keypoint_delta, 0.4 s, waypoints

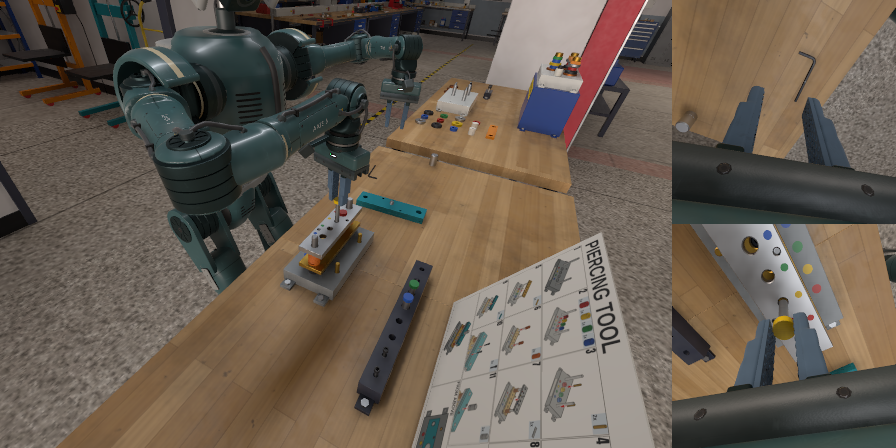R 28 379 594, 0 100 2, -73 -1 68, 18. L 203 348 981, 0 100 0, -97 0 23, 35. Base. Camera 549, 4 61 79, 100 -6 0

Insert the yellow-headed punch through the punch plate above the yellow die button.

R500510500494501507507501494 L499500500502501501502500501 B500500500
